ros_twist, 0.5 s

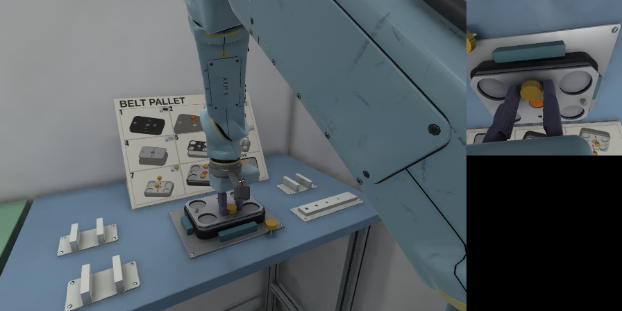R 571 -36 58, -1 1 -100, -11 99 1, 32. Base. Camera 135 170 361, 83 -43 -34, -46 -89 1

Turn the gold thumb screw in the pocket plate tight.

twist: {linear: {x: -0.016, y: -0.018, z: 0.000}, angular: {x: 0.00, y: -0.01, z: 1.71}}
gripper: {position: 0.000}
cmd_vel: {linear: {x: 0.000, y: 0.000}, angular: {z: 0.000}}
